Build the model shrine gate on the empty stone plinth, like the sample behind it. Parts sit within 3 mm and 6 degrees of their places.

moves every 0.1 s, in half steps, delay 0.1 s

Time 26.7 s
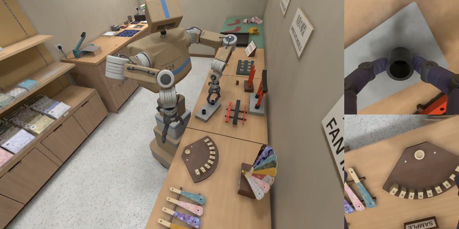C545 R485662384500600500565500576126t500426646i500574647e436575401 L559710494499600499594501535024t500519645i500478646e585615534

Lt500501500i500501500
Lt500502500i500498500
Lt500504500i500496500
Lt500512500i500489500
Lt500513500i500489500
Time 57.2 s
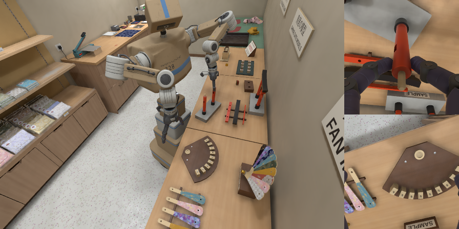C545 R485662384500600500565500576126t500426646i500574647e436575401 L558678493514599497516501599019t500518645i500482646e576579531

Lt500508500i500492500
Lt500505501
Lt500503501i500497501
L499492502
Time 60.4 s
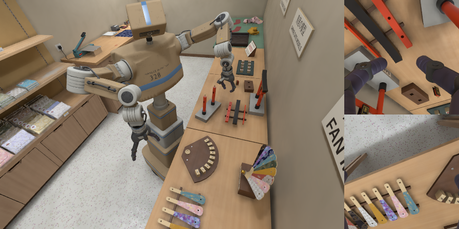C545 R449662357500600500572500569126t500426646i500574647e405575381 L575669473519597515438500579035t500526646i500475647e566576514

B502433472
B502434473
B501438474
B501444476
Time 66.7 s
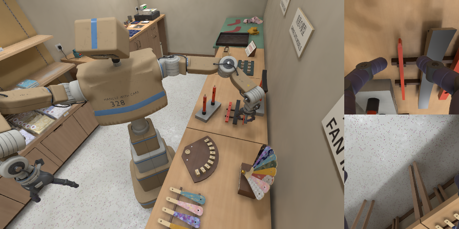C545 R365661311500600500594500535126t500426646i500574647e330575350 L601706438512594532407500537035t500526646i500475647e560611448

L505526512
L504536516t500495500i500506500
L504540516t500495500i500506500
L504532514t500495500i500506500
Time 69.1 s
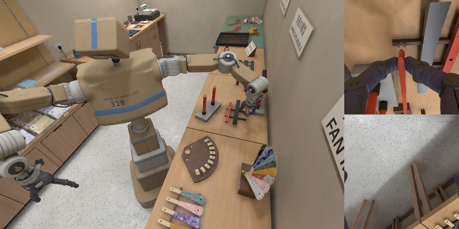C545 R365661311500600500594500535126t500426646i500574647e330575350 L603696442512594532407500537000t500509645i500492646e561608454

hold
L497496501 B498500504
B490500518
B480500535
B471500550
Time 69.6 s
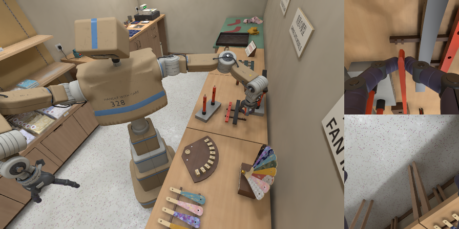C545 R367662311500600501593500537126t500426646i500574647e331575350 L602696447512594532406500535000t500509645i500492646e560608459

B466500558
B465499560
B467499558
B474500546
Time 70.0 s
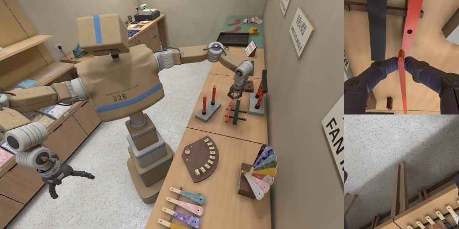C545 R383661318500600500585500552126t500426646i500574647e341575349 L593696491506594533402500519000t500509645i500492646e550608494

B484500528
B494501512
B499508507
B501519510
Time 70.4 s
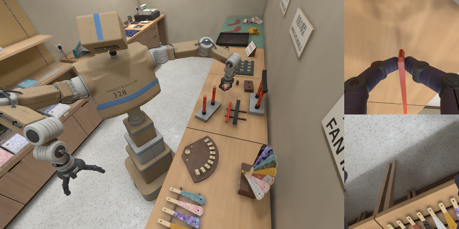C545 R392661322500600500580500560126t500426646i500574647e348575349 L584696514503594534400500509000t500509645i500492646e541608513

B502531517
B502541523
B502550528
B501556532
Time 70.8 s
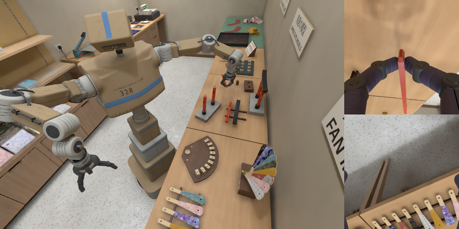C545 R405662326500600500578500563126t500426646i500574647e364575353 L590696525502594534400500505000t500509645i500492646e549608526

B501561535
B501564536
B502563536
B502560535
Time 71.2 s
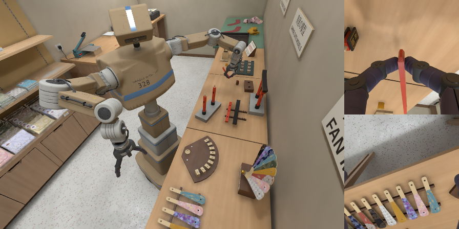C545 R439662341500600500571500570126t500426646i500574647e395575364 L603696558499594534400500496000t500509645i500492646e562608556

B501556532
B501550528
B501539523
B501529517
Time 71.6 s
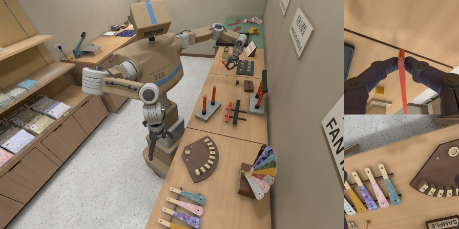C545 R474661362500600500563500578126t500426646i500574647e424575377 L614697595495594533401500485000t500509645i500492646e571608584

B500517510
hold
hold
L496496500
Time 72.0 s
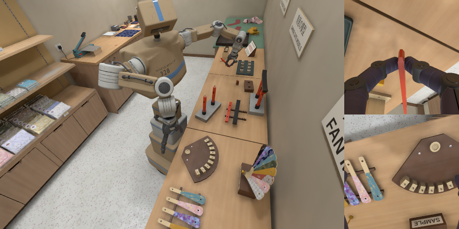C545 R484661369500600500560500580126t500426646i500574647e433575383 L615696607493594533402500481000t500509645i500492646e573608595

hold
hold
hold
hold
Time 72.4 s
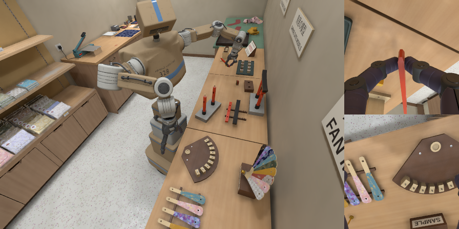C545 R484662369500600500560500580126t500426646i500574647e434575383 L615696607493594533402500481000t500509645i500492646e574608594

hold
L500492477
L505490452
L508484422
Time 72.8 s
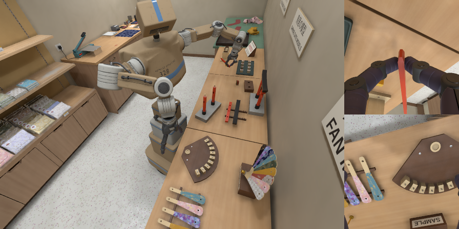C545 R484661369500600500560500580126t500426646i500574647e433575383 L615696605494594533402500481000t500509645i500492646e574608594

L510480402e527484433
L506480402500502500500e526482434
L500484419500508500500e516486447
L496486438500528500500e507482467
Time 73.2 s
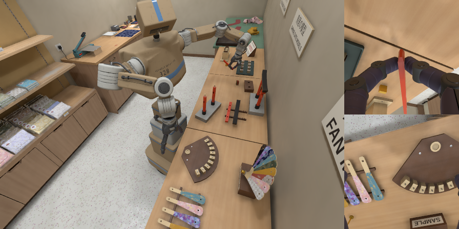C545 R484662369500600500560500580126t500426646i500574647e434575383 L618693586494594534402500482000t500509645i500492646e579605582

L494488450500548500500e501472491
L490490462499560502500
L490492469499564502500
L493494473500566500500
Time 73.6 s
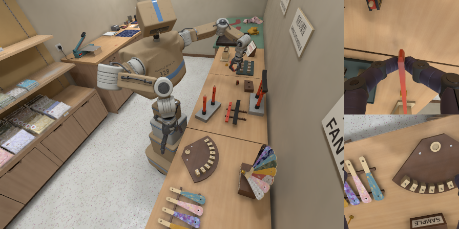C545 R484661369500600500560500580126t500426646i500574647e433575383 L617691575504594534401500514000t500509645i500492646e579600581

L491492476500566500500t500475485i500540470
L491492476498566499500
L491492476497566501500
L490492478500566500500
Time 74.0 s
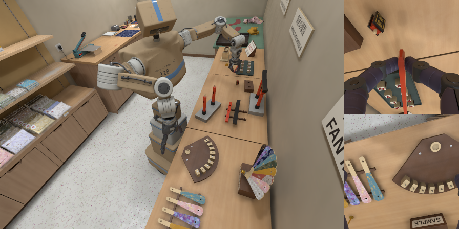C545 R484662369500600500560500580126t500426646i500574647e433575383 L617690569519594529416500555000t500509645i500492646e576599588

L490492478500566500500
L487494479500566500500
L487494479500566500500
L487494479500566500500
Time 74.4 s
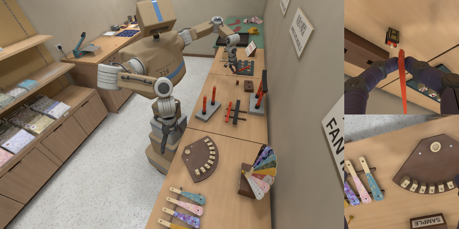C545 R484662369500600500560500580126t500426646i500574647e433575383 L615689563531594515458500591000t500509645i500492646e572601596

L487492479500568500500
L484492479500568500500
L484492479500568500500
L484492479500568500500
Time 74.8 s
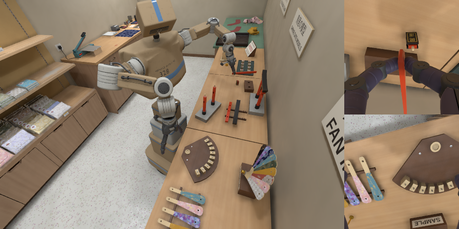C545 R484661369500600500560500580126t500426646i500574647e433575383 L613689559534594500501500600000t500509645i500492646e567604605

L483494481499568502500
L482494483500566500500
L482492483500568500500
L482492483500568500500
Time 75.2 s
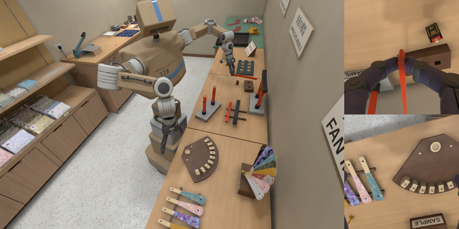C545 R484661369500600500560500580126t500426646i500574647e434575383 L610688554530594483549500587000t500509645i500492646e562607610

L482492483498566499500
L482494483500566500500
L482494483500568500500
L481494480500568500500
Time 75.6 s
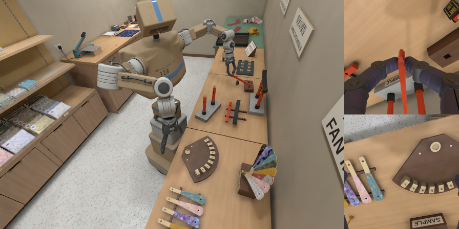C545 R484661369500600500560500580126t500426646i500574647e434575383 L605687549516594470588500547000t500509645i500492646e561607611

L481492480500568500500
R497498501 L481492480500568500500
L481492480500568500500
L481494480500568500500
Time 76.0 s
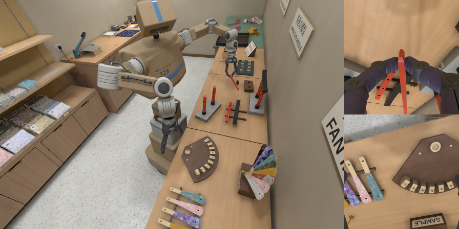C545 R484661369500600500560500580126t500426646i500574647e434575383 L602686545502594466600500505000t500509645i500492646e565605607

L481492477500566500500e533476454
L476492473500562500500e532474449
L472490468500556500500e529480450
L471492470500536500500e519486463
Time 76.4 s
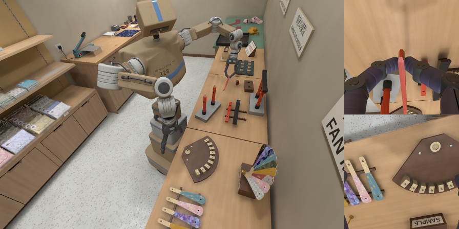C545 R484661369500600500560500580126t500426646i500574647e434575383 L597685540483594470587500451000t500509645i500492646e572601597

L474494473500518500500
L483498486
hold
hold
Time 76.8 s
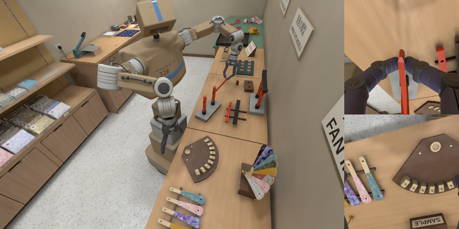C545 R484662369500600500560500580126t500426646i500574647e433575383 L592684535478594474577500436000t500509645i500492646e574599592

hold
L497496501
hold
L498496499499500502500
L497496498501500503500
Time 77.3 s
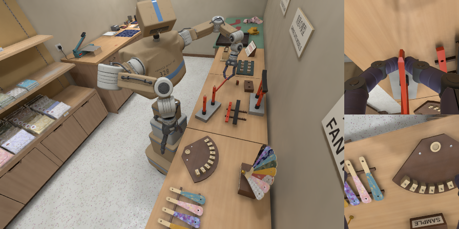C545 R484662369500600500560500580126t500426646i500574647e433575383 L592684534478594474577500436000t500509645i500492646e574599593

L497498498501502505500
L497498498503502506500
L497498498501500505500
L495496497501500503500
